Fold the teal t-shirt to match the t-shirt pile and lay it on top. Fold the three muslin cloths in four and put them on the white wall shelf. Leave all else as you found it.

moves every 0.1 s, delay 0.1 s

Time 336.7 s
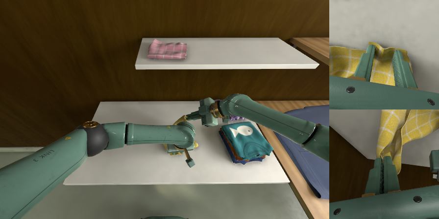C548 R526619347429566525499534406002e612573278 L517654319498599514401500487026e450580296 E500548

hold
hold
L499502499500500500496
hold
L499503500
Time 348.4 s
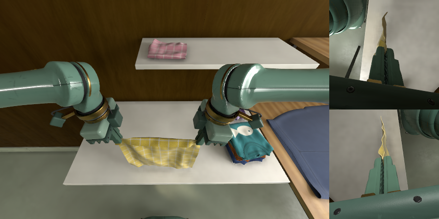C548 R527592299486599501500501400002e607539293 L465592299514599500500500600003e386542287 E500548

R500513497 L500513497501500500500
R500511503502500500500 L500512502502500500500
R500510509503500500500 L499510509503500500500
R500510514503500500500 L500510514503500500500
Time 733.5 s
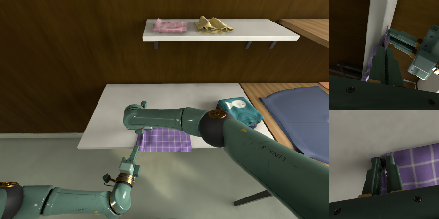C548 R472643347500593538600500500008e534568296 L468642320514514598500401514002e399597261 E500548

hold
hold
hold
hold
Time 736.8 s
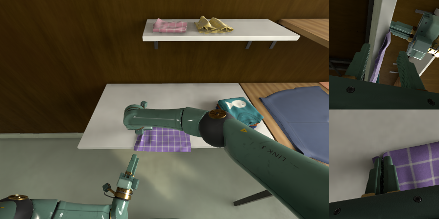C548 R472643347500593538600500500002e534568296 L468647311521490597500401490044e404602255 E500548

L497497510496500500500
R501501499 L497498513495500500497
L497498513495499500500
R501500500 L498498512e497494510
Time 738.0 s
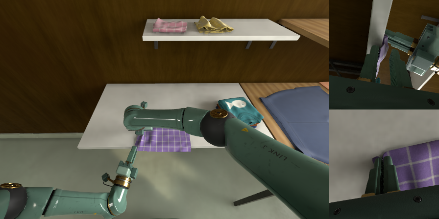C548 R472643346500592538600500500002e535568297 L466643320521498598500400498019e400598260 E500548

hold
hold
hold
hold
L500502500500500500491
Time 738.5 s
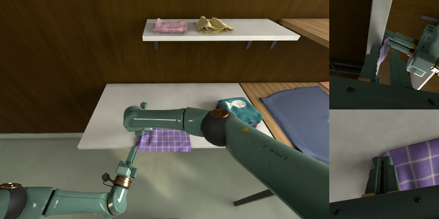C548 R472643345500593538600500500002e535568297 L466643320521498598500400498019e400598260 E500548

L500503501500500501481
L500503501
L500502500500500500500
hold
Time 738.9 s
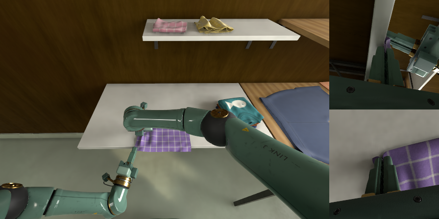C548 R472643345500593538600500500002e535568297 L466645321521498598501400498003e401598260 E500548

hold
L500500500
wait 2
R501499499 L500499499500500503500
R502498499 L501497499501500507500
R502497500 L502494499502500512500
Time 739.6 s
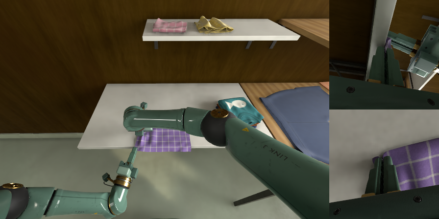C548 R473643345500593538600500500002e536567297 L466645320521499598503400498003e400598260 E500548

R503497499 L503492500503500514500
R503496499 L503491499503500515500
R503496499 L504491499503500516500
R503495499499501500500 L504491499503500516500
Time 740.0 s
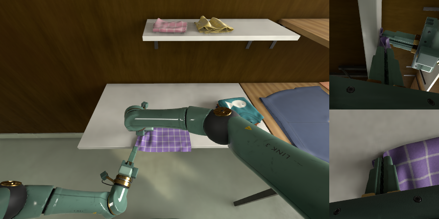C548 R474642345500593538600500500002e537567298 L467641320521499598523403494003e399596262 E500548

R504495499 L504491500503500516500e500495508
R504495500 L505491500503500516500e501495509
R504495500 L505491499503500516500e501496507
R504495499 L505491499504500516500e501497506
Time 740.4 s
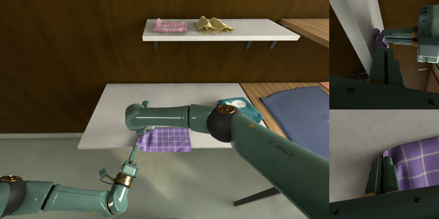C548 R475640345500593537600500499002e540566299 L469638320521500598545411491003e399595265 E500548

R504495499 L506491499504500515500
R504495499 L507491500504500515500
R504494500 L507491500504500516500
R504494499 L507491499503500516500
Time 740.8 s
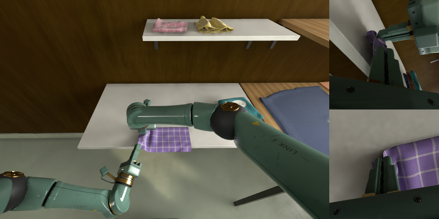C548 R477638344500593537600500499002e542564300 L472634320521500598564424486003e400594267 E500548

R505494499 L507490499503500515500
R506494499 L508490500504500515500
R506493500 L509490500504500516500
R506492500 L510490499504500516500e506497510
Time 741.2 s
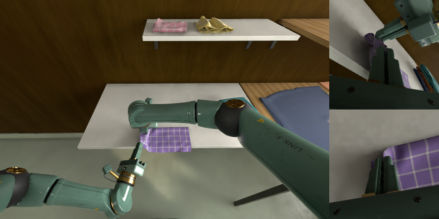C548 R479636344500593537600500499002e545563302 L475631320521500598579441483003e402593269 E500548

R507492499500500501500 L510489499503500516500
R508491499500500502500 L511489500503500516500
R508490499 L512488500503500516500
R509490499500500501500 L513488499504500515500
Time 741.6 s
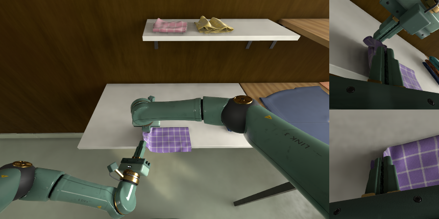C548 R482632344498593537600502499002e550561303 L479626320521501598590462481003e404592273 E500548

R510490499500500501500 L514488499504500515500
R511490499500500502500 L514489499504500514500
R511490500499500503500 L514489499503500513500
R512490500499500504500 L514489500502500511500
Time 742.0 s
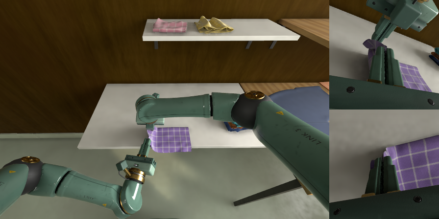C548 R486628344496593538600504500002e557559305 L485622319521500598596483479003e408592276 E500548

R512490500500500505500 L515489500502500510500e513498510
R513491500500500505500 L516491500502500510500
R513492499500500505500 L516493499502500510500
R514495499500500506500 L516495500503500511500
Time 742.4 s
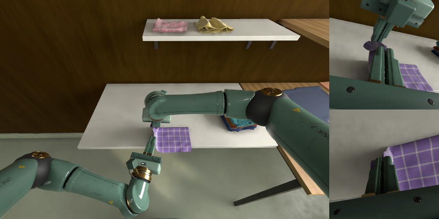C548 R491624344490592537599511499002e566557305 L491618319521501598598498479003e414592280 E500548

R514497499500500507500 L516497500503500512500
R514499499500500507500 L517499500503500513500
R513499500500500507500 L517499499503500513500
R511500499500500506500 L514500499502500511500
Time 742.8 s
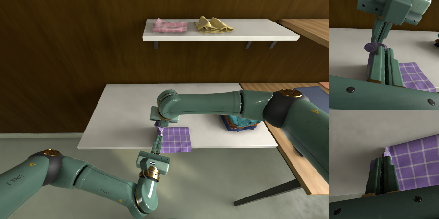C548 R497623344481591538598520499002e577559303 L498617320521500598596516479003e421593281 E500548

R508500499500500505500 L510499499501500508500
R504500499 L505499500501500504500
R501499500
hold
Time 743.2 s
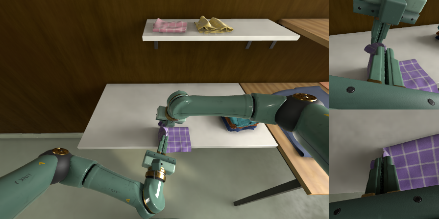C548 R500623344476590537597526499002e581559302 L501617320521500598594526480003e423593282 E500548

R500499500 L500500499
hold
hold
hold
L500500499
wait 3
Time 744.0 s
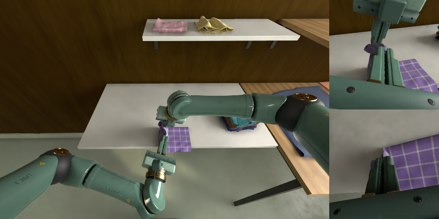C548 R500623344476590537597526499002e581559302 L501617319521500598594526480003e423593282 E500548

hold
hold
R500498500 L500498500
R500497500 L501497500
R500495499 L501496500500500499500
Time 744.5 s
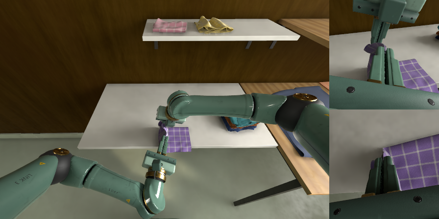C548 R500623344476590537597526499002e581559302 L501617319521500598594526480003e423593282 E500548

R500493499 L501495499
R500492500 L500494499500500498500
R500493500 L500494500
R500494500 L501495500500500499500
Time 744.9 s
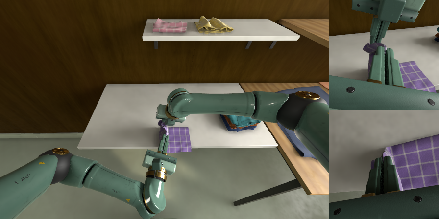C548 R500620344476590537597526499002e581558302 L502615319521500598595524480003e423593282 E500548

R500495500 L501496500500500499500
R500497499500499500500
R500499499
hold
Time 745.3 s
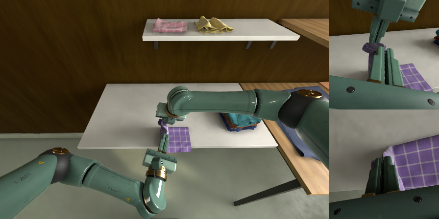C548 R500619344476590537597526500002e581557302 L502614319521500598595523480003e423593282 E500548

hold
R502501500500500502500 L503501500500500503500
R505502500500500503500 L506502500501500506500
R509503500500500504500 L510503499502500509500e512498505
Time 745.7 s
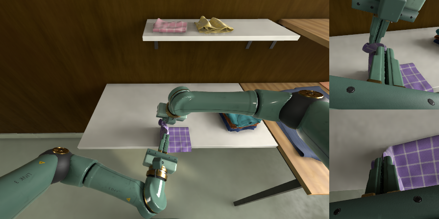C548 R501619344474589537596528500002e583558302 L503614320521500598594527480003e425593283 E500548

R512503499500500505500 L512504499502500512500
R513505499500501506500 L513506500502500513500
R512505500501501506500 L513506500503500513500
R510506500501500506500 L512507499503500513500
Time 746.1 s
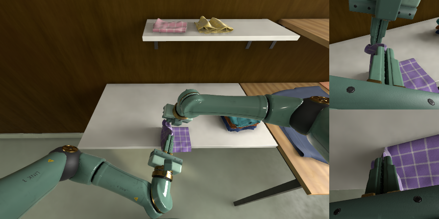C548 R506621344468587538594535499002e590560298 L508617320521500598588543481003e431593284 E500548

R510506500500500506500 L512507499503500513500
R510506500500500506500 L512507499502500513500
R510506500500500505500 L511508500502500513500
R509507499500500505500 L510508500502500513500
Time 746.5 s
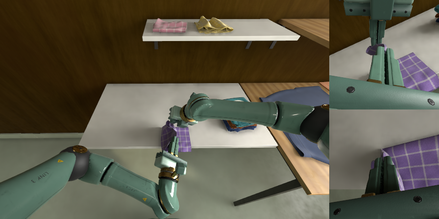C548 R510624345461584538591542500002e596563294 L513620320520500598578560483003e437593284 E500548

R509508499500500505500 L510509500503500512500
R509508499500500505500 L510509499503501512500
R509509499500500505500 L510510499502501512500
R508508500500500505500 L509510500502500512500
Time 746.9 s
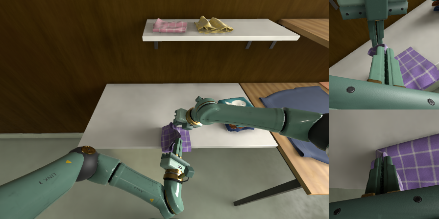C548 R514628344455581538587549499002e601565291 L517624319521500598566573486003e443594284 E500548

R507508500500500504500 L509511500502500513500
R507509500500500504500 L509511499502500513500
R507509500500500504500 L508510499502500512500
R507509499500500504500 L508511499502500511500e515499499
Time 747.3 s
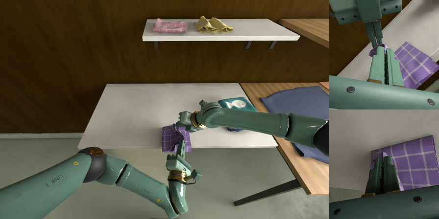C548 R517632345450578537584554499002e603568288 L521629319521500598552585489003e448594283 E500548

R506508499501500504500 L508511500502500511500
R506509499500500504500 L507512500503500512500
R506509500500500504500 L507511499502500511500
R504507500500500504500 L506509499502500509500
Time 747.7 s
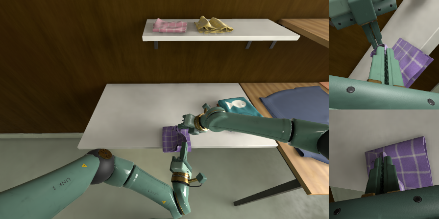C548 R519635344446575538581558500002e605569285 L524634319521500598538592492003e454594282 E500548

R503505499 L504507499501500507500
hold
L500501500
hold
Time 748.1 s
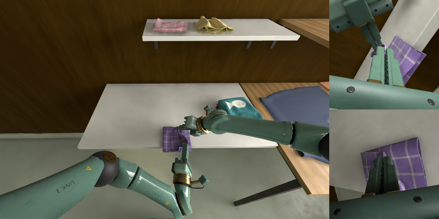C548 R520637344444574538580560500002e606570284 L525636319521500598532594493003e456594281 E500548

R500500500
hold
R500500500500500501500 L500500499500500501500
R500500500 L501501499501500503500
R501502500500500501500 L502503499501500504500
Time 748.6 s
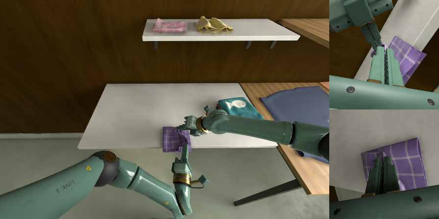C548 R520637345444574538580561500002e606570284 L525636319521500598530595493003e457594281 E500548

R502503499500500502500 L503504500501500506500e502504495
R502503499 L504505499501500507500e502505493
R502503500500500502500 L503506499502500507500e503505493
R502503501500500502500 L504506499502501507500e504504494
